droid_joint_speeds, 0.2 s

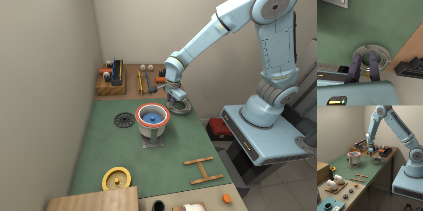R joints -6 36 -27 115 17 41 102, 506 -113 70, 1 0 -100, 47 -88 1, 21. Torso joints 524. Camera 692 423 513, -18 -74 -65, -98 17 8

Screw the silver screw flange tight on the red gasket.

[0.03, 0.06, 0.04, 0.03, 0.06, -0.10, -0.04, 0.71, 0.000]
